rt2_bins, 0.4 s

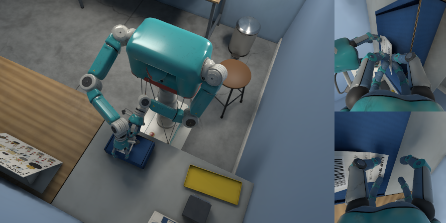R 550 -12 96, 34 12 -93, 86 -45 25, 57, tips 0 -35 123, 36 0 123, 0 36 123, -34 0 123. L 441 -26 100, 85 -1 -53, -37 -72 -58, 9, tips 0 11 120, 11 0 121, 0 -12 121, -10 0 120. Base. Camera 806 362 1435, -40 -18 -90, -45 89 2

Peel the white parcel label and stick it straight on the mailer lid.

0 128 128 128 128 128 128 120 128 126 128 128 128 128 128 128 128 126 128 128 125 127 128 128 128 128 227 128 129 128 128 128 128 128 128 128 127 128 128 128 128 128
